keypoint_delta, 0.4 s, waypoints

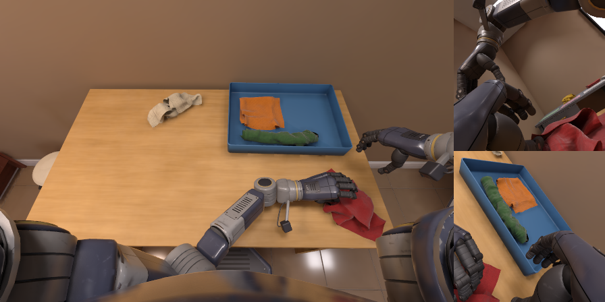R 398 489 259, 0 100 0, -43 0 90, 60, tips 15 9 125, 21 85 126, 4 85 125, -12 85 122, -27 87 109. L 350 590 182, 87 50 0, -50 87 0, 33, tips 15 -22 124, 21 -70 126, 4 -71 125, -13 -70 122, -28 -72 109. Base. Head 0 60. Camera 1522, 0 87 50, 100 0 0

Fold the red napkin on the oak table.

R500500500502500496498500504t500499500i500501500m500500500r500500500l500500500 L507500499506489500494511500t501494499i500504499m500503500r500503500l500503500 B500500500
